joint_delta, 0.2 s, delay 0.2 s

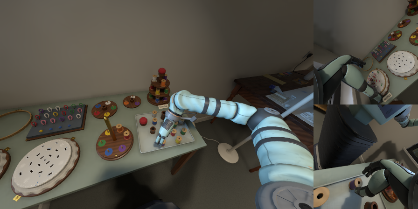R joints 61 69 -52 115 136 -86 -44, 404 -174 61, 0 0 -100, -50 86 0, 40, tips 13 13 104, 20 65 106, 5 65 105. L joints -35 86 89 121 136 -110 59, 349 439 339, -1 0 -100, -100 0 1, 81, tips 13 10 103, 18 -89 104, 3 -90 105. Torso joints 148. Base. Head -20 31. Camera 211 -30 519, 64 -29 -71, -33 -94 9

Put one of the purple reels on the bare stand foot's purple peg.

R490488495489484504491496t500503500i500497500m500498500 B500500500
